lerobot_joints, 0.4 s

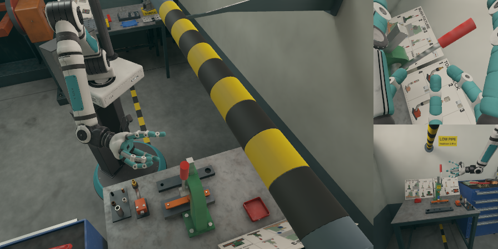R joints 46 28 117 -65 -67 128, 630 -285 412, 98 19 -10, 18 -98 -11, 80, tips 0 -94 146, 92 -29 144, 14 20 147, -15 20 147, -52 -17 151. Torso joints 782. Base. Camera 997 -602 1065, -38 56 -73, 84 53 -3
{"j1.pos": 45.8, "j2.pos": 27.6, "j3.pos": 116.8, "j4.pos": -65.3, "j5.pos": -66.8, "j6.pos": 128.2, "grip.pos": 51, "thumb_x.pos": 0.0, "thumb_y.pos": -94.3, "thumb_z.pos": 145.6, "index_x.pos": 91.6, "index_y.pos": -29.5, "index_z.pos": 143.5, "middle_x.pos": 14.3, "middle_y.pos": 20.2, "middle_z.pos": 146.8, "ring_x.pos": -14.7, "ring_y.pos": 20.0, "ring_z.pos": 146.9, "little_x.pos": -52.1, "little_y.pos": -16.7, "little_z.pos": 151.4, "t1.pos": 781.5, "forward.pos": 0.0, "left.pos": 0.0, "turn_left.pos": 0.0}

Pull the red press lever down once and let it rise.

{"j1.pos": 42.9, "j2.pos": 38.1, "j3.pos": 96.0, "j4.pos": -69.8, "j5.pos": -69.4, "j6.pos": 140.6, "grip.pos": 50, "thumb_x.pos": 0.0, "thumb_y.pos": -93.8, "thumb_z.pos": 146.0, "index_x.pos": 91.9, "index_y.pos": -29.5, "index_z.pos": 143.4, "middle_x.pos": 14.1, "middle_y.pos": 20.0, "middle_z.pos": 146.7, "ring_x.pos": -14.7, "ring_y.pos": 19.9, "ring_z.pos": 146.9, "little_x.pos": -74.5, "little_y.pos": -23.7, "little_z.pos": 149.4, "t1.pos": 781.5, "forward.pos": 0.2, "left.pos": -0.1, "turn_left.pos": 0.0}
